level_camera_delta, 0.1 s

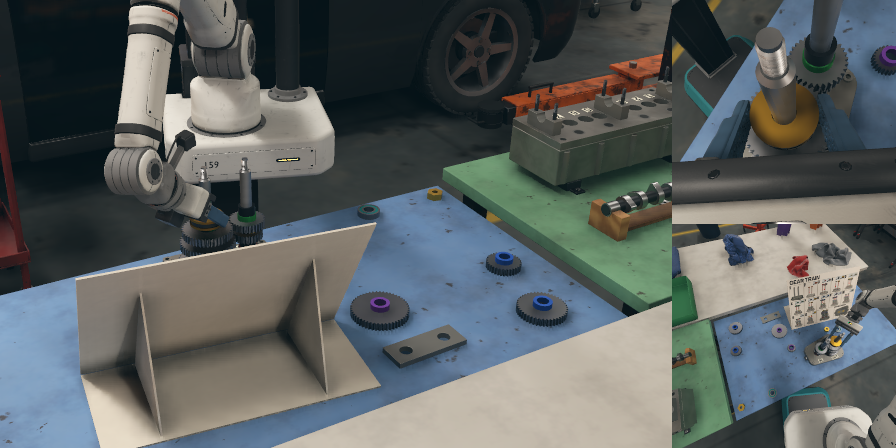R -211 761 1409, 37 67 64, 87 0 -50, 57. Base. Camera 902, 1 48 88, 100 -2 0

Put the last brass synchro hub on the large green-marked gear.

R500500500500500500515
